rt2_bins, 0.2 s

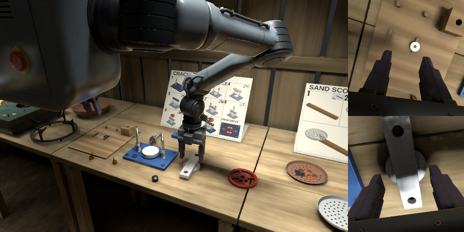R 382 -193 52, -1 0 -100, 3 -100 0, 66. L 402 287 153, 29 3 -96, 11 -99 1, 42. Base. Camera -368 -486 595, 82 40 -42, 43 -90 -2

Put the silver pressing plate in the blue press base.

0 128 128 125 128 128 128 76 128 128 128 128 128 128 142 128 128 128
